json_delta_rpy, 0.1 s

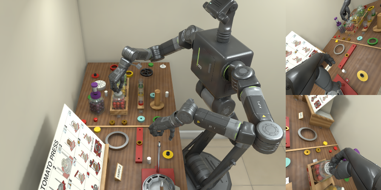R 469 -233 148, 0 0 -100, 94 35 0, 0, tips 15 38 124, 24 54 126, 7 54 125, -10 41 62, -22 40 56. L 398 231 207, 0 -1 -100, -70 72 -1, 60, tips 15 -9 124, 24 -85 125, 6 -85 125, -10 -40 66, -21 -39 59. Base. Camera 811 1061 1191, -28 -73 -63, -94 35 0

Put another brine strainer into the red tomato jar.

{"right": {"position": {"x": 0.0, "y": -0.4, "z": -2.7}, "thumb": {"thumb_x": -0.2, "thumb_y": -1.2, "thumb_z": 0.7}}}
